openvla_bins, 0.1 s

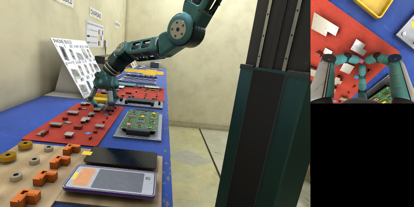R -199 27 855, -9 96 26, 100 8 2, 16, tips 0 -16 137, 14 8 137, -14 8 136. Base. Camera 262, 9 -96 -25

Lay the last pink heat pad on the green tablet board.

128 128 128 128 128 128 22 128 131 128 126 127 128 130 127 128 128 128 128
